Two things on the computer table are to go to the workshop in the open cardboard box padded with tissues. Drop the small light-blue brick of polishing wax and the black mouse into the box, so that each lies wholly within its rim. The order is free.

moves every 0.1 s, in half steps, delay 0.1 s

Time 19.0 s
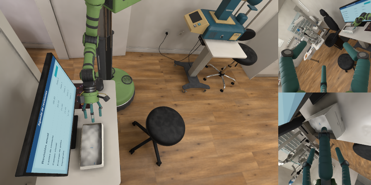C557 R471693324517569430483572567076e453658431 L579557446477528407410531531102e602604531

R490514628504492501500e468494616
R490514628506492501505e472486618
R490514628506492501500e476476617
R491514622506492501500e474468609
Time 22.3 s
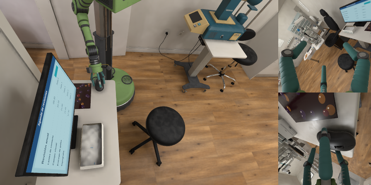C557 R468718392525577441471564571071e430640482 L579557447477528407410531531102e602603531

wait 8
R500498498
R500480492
R500456480500502500500
R501422465e485494495
R503402451498504500500e480498483
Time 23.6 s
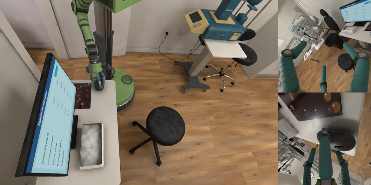C557 R468711389524577441471564571071e429639481 L579557446477528407410531531102e602603531

R503396430498506500500
R503406410498508500500
R505428391498508498500
R505450377498510498500
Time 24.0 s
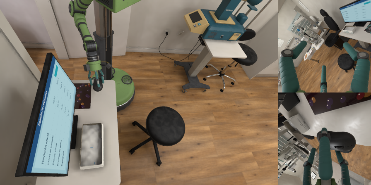C557 R469695375522576439474565572071e427643472 L579557447477528407410531531102e602603531

R505474369496510499500
R504490365496512499500e523546379
R506500364496512501500e527536379
R504504365496512501500
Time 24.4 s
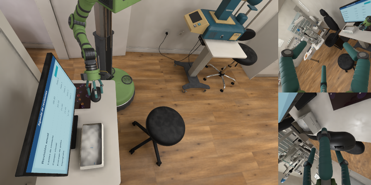C557 R470692351518575436479566572071e430652451 L579557446477528407410531531102e602604531

R504504365496510501500
R504504365496510499500
R506504364496510499500
R506504364496510499500
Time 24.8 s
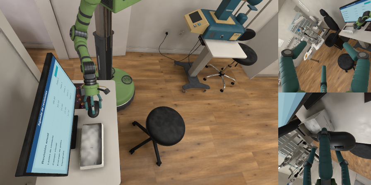C557 R471693327515574434484568572071e438654430 L579557446477528407410531531102e602603531

R505504371496510501500
R505504379496510501500e545478396
R504504404498508500500
R501502431498506500500
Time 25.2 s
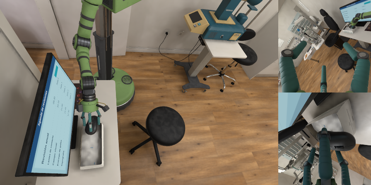C557 R472694305510572432489569572071e446651412 L579557446477528407410531531102e602604531

R501502463
hold
R502500498
hold
